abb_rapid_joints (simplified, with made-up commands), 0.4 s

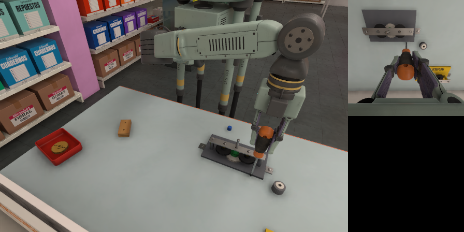R joints -6 111 -78 82 -74 103 -96, 588 418 159, 6 2 -100, -14 99 1, 30. Torso joints 598. Base. Camera 1002 440 520, -64 -45 -63, -57 82 0
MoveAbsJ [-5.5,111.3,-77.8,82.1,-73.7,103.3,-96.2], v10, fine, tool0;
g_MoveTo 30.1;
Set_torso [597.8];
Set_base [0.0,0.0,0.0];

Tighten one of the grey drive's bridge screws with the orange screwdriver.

MoveAbsJ [-6.3,110.5,-77.6,80.3,-71.0,105.0,-96.3], v30, fine, tool0;
g_MoveTo 0.0;
